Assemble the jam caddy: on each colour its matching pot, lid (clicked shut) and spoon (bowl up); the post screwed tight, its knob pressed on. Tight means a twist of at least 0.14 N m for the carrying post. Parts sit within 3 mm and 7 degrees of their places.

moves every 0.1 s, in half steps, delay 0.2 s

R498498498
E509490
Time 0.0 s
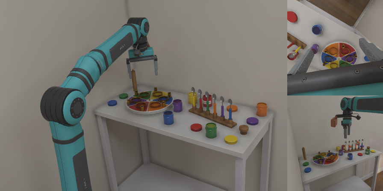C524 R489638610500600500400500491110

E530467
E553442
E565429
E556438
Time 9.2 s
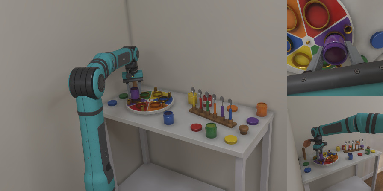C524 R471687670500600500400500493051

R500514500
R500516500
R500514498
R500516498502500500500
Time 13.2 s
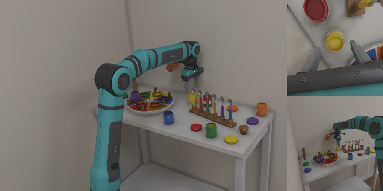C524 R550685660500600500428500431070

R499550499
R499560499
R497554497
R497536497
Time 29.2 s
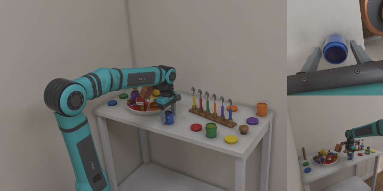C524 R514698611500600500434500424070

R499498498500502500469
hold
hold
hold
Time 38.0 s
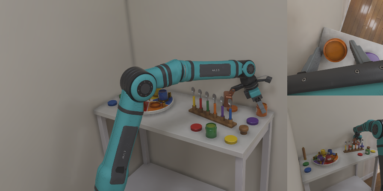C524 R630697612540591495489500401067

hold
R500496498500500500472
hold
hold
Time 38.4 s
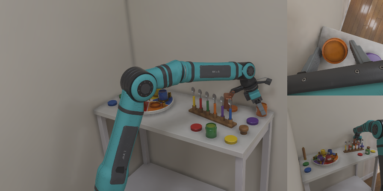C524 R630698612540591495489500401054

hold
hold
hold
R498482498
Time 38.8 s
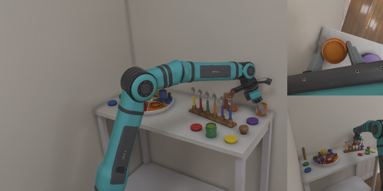C524 R630698612540592495489500401051

R498464498
R496430496
R494402497
R488380497
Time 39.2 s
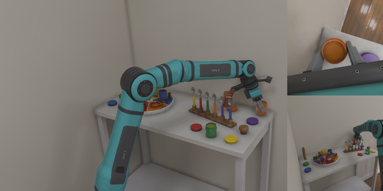C524 R630693612540592495489500401051

R482372498
R472374499
R462378498
R439390499
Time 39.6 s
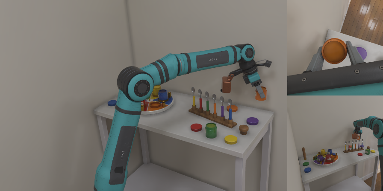C524 R627671611540592495489500401051

R419408497
R395442498
R381472499
R373494498
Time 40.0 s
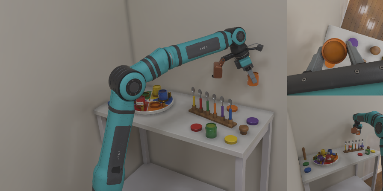C524 R613654612540591495489500401051

R373502498
R373506498
R371506498
R371506498
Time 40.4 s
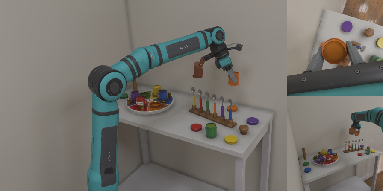C524 R590654612541591495489500401051

R371504496
R371506498
R371506498
R373506498
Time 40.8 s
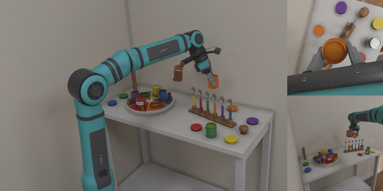C524 R566656612541591495489500401051

R373506498
R371506498
R371506500
R372506504
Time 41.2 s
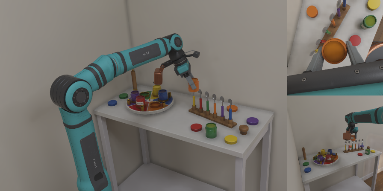C524 R545657612541591495489500401051

R375508514
R381512534
R391516554
R410520581
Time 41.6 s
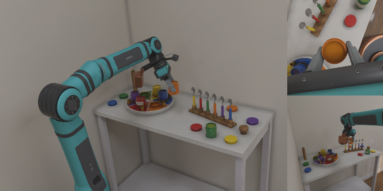C524 R519660614541591495489500401051

R431524598
R448530611
R460538611
R470556604
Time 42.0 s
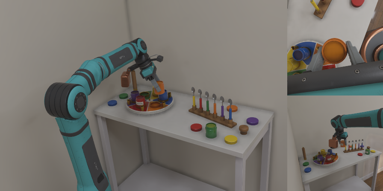C524 R505664631541591495489500401051

R476574589
R483584562
R488582538
R494564517
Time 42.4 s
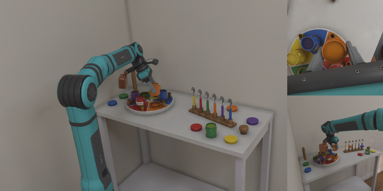C524 R500677648540591495489499401051

R497542506
R498518502
hold
hold
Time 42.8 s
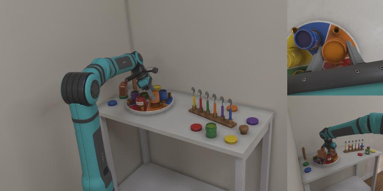C524 R499687650540591495489500401051

R500498498
hold
hold
hold
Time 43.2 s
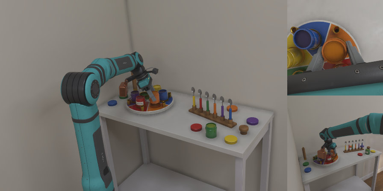C524 R499687650540592495489500401051

R498504498
R498514498
R498516498
R498514498
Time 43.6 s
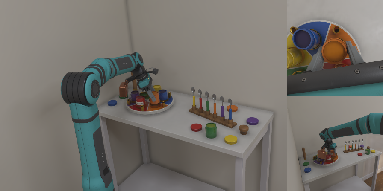C524 R499689650540592495489500401051

R498516498
R498520498
R500514498
hold
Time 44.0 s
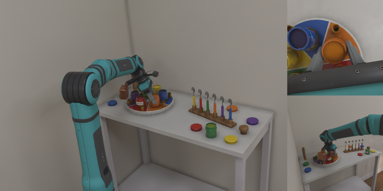C524 R499692650540591495489500401051

hold
R500500498500500500513
hold
hold
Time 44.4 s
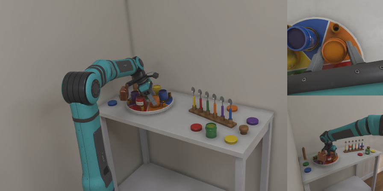C524 R499693650540591496489500401064

hold
R498490498
R498476498
R500454498
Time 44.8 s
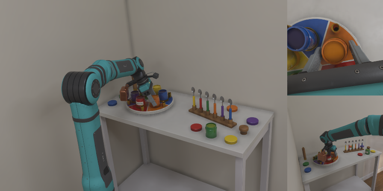C524 R499693651540592496489500401064

R502434496
R512430481500500502500
R531442456500500504500
R553462432501500506500
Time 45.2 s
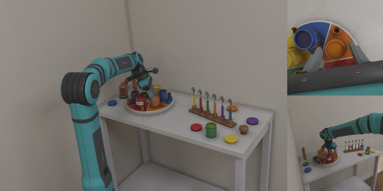C524 R500685650540592496489500401064

R567482414501500510500
R572496406502500514506
R574502402502500516500
R574502402502500516500
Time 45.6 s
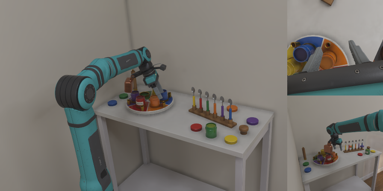C524 R510679638535594496489500401064

R574502402502500516500
R574502402502502516500
R574502402502502516500
R576504402499500514500
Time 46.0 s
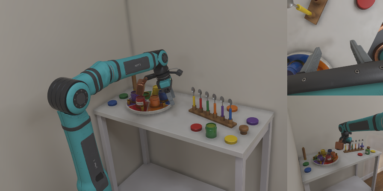C524 R524680620524597498490501401070

R576504401500500514500
R576502402500500516500
R574502402502502516500
R574502402502502516500
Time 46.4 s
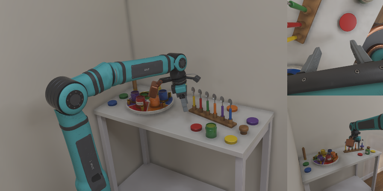C524 R540681599512599499490501401070

R574502400499502514500
R570504406499500512500
R563510417499500508500
R548514439498500504500
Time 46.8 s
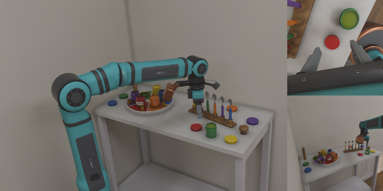C524 R552681584503600501489501401070

R530518461
R514516480
hold
hold
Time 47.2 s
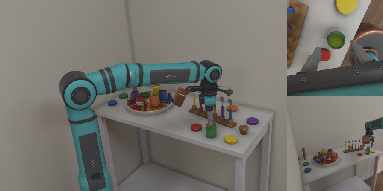C524 R560685573500600500490500401070

hold
R500514498
R500530498
R498552498
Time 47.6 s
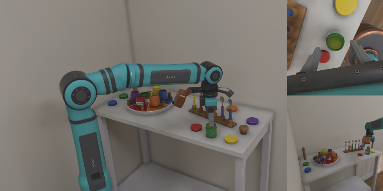C524 R561685573500600500489500401070

R498560498
R498554496
R498536498
R498516498
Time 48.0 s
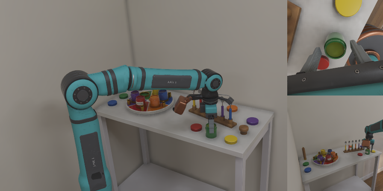C524 R561696573500600500489500401070

hold
hold
R498498498500500500469
hold
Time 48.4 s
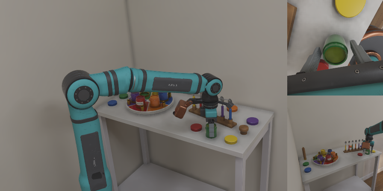C524 R561698573500600500489500401070

hold
hold
hold
hold
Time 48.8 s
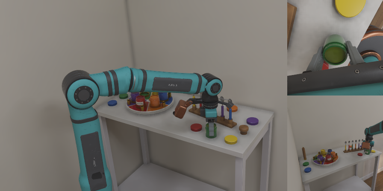C524 R560698573500600500489500401051

R498484498
R494468503
R480446524
R465436548
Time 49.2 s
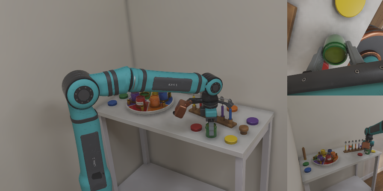C524 R560697573500600500489500401051

R448440574
R437452587502498502500
R430466596
R428476600502496502500
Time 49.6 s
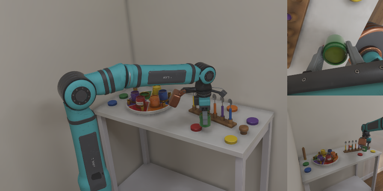C524 R554687583501600499489499401051

R426480602
R426480602
R427478601502498500500
R427478601502496500500
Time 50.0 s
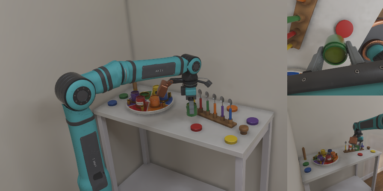C524 R539682604500600499491499400051

R427480603
R428480602502496502500
R428480602
R427480602
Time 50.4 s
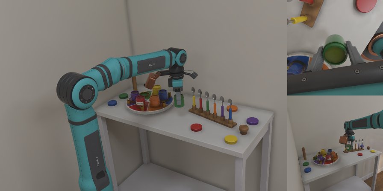C524 R526679624501600500493500400051

R427480601502498500500
R427480601502496500500
R426480601
R428480602
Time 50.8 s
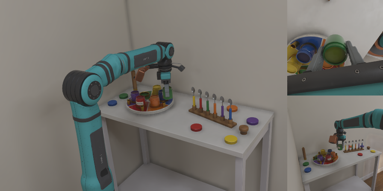C524 R514676640501600500494500400051

R427480602500498502500
R427480602
R427486602502496502500
R428496601
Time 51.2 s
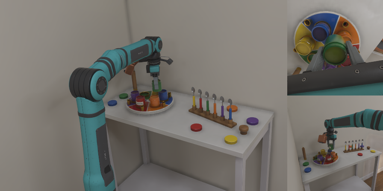C524 R501673659500600499495500400051

R430516599
R437536590500498500500
R452558568
R467566543
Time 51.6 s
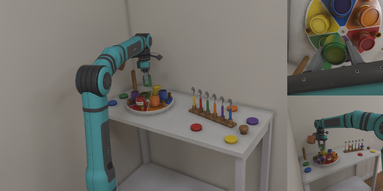C524 R488674678500600500497500400051

R483556520
R492540506
R498520500
hold
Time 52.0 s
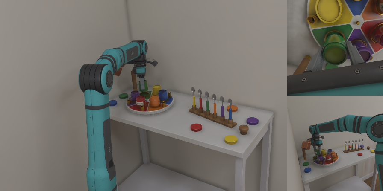C524 R482685686500600499498499400051

hold
hold
R498504498
R498514498
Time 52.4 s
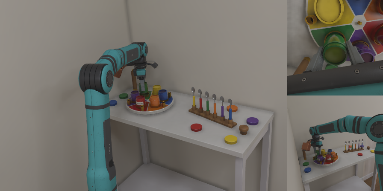C524 R482687686500600500498500400051

R498518498
R500514498
R500514498
R498518498
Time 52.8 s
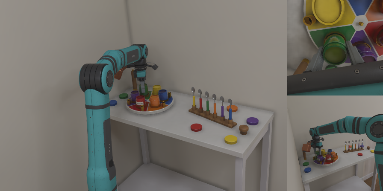C524 R482690686500600500498500400051

R498514498
hold
hold
R498498498500500500513
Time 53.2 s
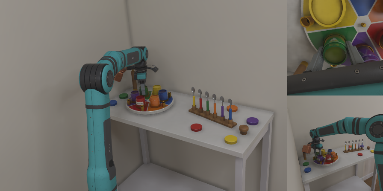C524 R483693687500600500498500400051

hold
hold
hold
hold
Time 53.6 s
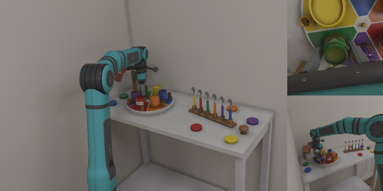C524 R482694687500600500498500400064

R500484498
R500466498
R500442496
R506426494
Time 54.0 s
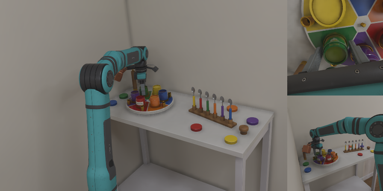C524 R483692687500600500498500400064

R534426481500502500500
R563438467500506500500
R591456454500514500500
R602468446500518500509
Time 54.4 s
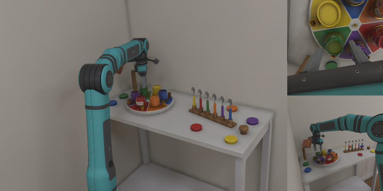C524 R488679684500600500496500400064

R609476443500522500500
R609478443500522498500
R610478443500522498500
R610478443500522498500
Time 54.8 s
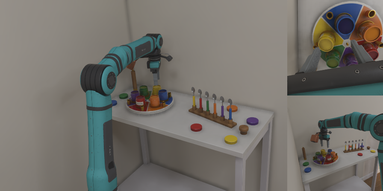C524 R506674675499600500485500401073

R611478443500522498500
R610478443500524498500
R608480443499524498500
R610480443499522498500
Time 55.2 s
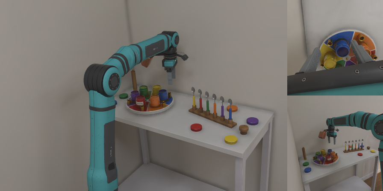C524 R529670664499600500469500405073

R612480444499522498500
R611480444499522498500
R610478442499524498500
R608478442499522498500
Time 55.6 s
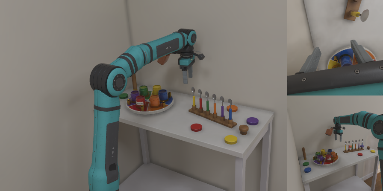C524 R550667653499600500456500410073

R608478443499520498500
R609480445499518498500
R611492444499514498500
R609506443
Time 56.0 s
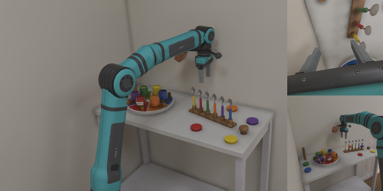C524 R568664644499600500445500416073

R599534449
R586558455
R566588465
R547602473
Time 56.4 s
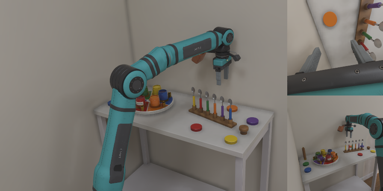C524 R590669634500600500441500419073

R525600484
R513590491
R504564495
R500540497
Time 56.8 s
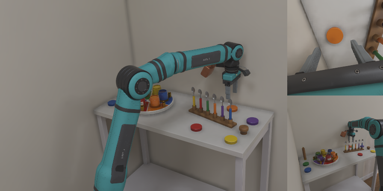C524 R597688630500600500441500419073

R499518498
hold
hold
hold
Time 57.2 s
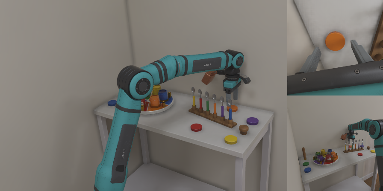C524 R597694630500600500441500419073

R498506497
R498518497
R498534497
R499542498
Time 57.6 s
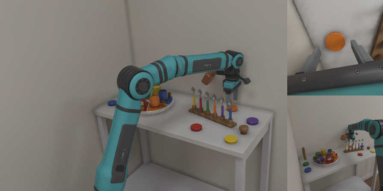C524 R597695630500600500441500419073

R499536498
R499524498
hold
hold
